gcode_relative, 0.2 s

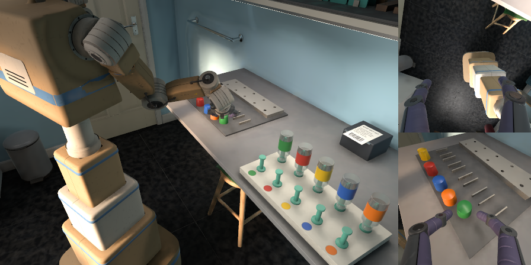R 450 -360 60, 62 35 -71, 49 -87 0, 46, tips 0 -32 146, 0 31 146. L 272 215 200, 0 0 -100, 0 -100 0, 126, tips 0 75 146, 0 -74 147. Base. Camera -397 -902 671, 64 51 -57, 60 -80 -4

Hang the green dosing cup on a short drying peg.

T1 G91 G1 X11.1 Y5.3 Z-14.6 A0.0 B0.0 C0.0 S46.6
